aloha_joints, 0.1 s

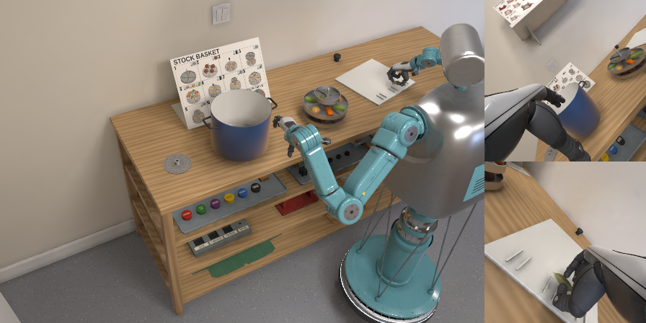R joints 86 62 -97 98 57 -41 41, 564 -314 887, 3 0 -100, 98 20 3, 6, tips 17 30 106, 18 60 108, 6 43 69. L joints -13 44 81 122 90 -97 -18, 293 520 1092, 34 -6 -94, -92 16 -34, 96, tips 15 12 123, 21 -106 124, 4 -106 125. Torso joints 298. Base. Camera -630 1244 2128, 61 -37 -70, -49 -87 3
[-0.220, 0.766, 1.406, 2.127, 1.573, -1.687, -0.322, 1.00, 0.015, 0.012, 0.123, 0.021, -0.106, 0.124, 0.004, -0.106, 0.125, 1.509, 1.074, -1.699, 1.715, 0.990, -0.722, 0.716, 0.07, 0.017, 0.030, 0.106, 0.018, 0.060, 0.108, 0.006, 0.043, 0.069, 0.298, 0.000, 0.000, 0.000]

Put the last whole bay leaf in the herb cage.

[-0.220, 0.764, 1.402, 2.126, 1.570, -1.684, -0.325, 1.00, 0.015, 0.012, 0.123, 0.021, -0.106, 0.124, 0.004, -0.106, 0.125, 1.577, 1.018, -1.689, 1.817, 0.925, -0.883, 0.905, 0.04, 0.017, 0.032, 0.105, 0.018, 0.057, 0.107, 0.006, 0.043, 0.070, 0.299, 0.000, 0.000, 0.000]
